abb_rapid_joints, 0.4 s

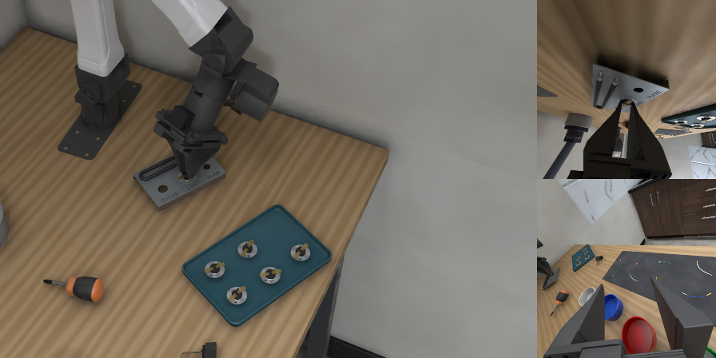R joints -58 0 145 54 22 85, 299 -353 110, 72 60 -36, 55 -80 -24, 75. L joints 4 0 129 65 56 -113, 264 224 28, -23 -55 -81, 92 -39 0, 15. Camera 669 -586 1088, -20 61 -77, 94 35 3
T_ROB_R: MoveAbsJ [-57.9,-0.2,145.4,53.8,22.4,84.6], vmax, fine, tool0;
T_ROB_R: g_MoveTo 75.0;
T_ROB_L: MoveAbsJ [3.8,-0.3,128.9,65.0,55.9,-113.3], vmax, fine, tool0;
T_ROB_L: g_MoveTo 15.1;

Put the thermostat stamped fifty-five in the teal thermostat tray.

T_ROB_L: MoveAbsJ [3.8,-0.6,126.7,67.2,56.1,-113.3], vmax, fine, tool0;
T_ROB_L: g_MoveTo 12.9;
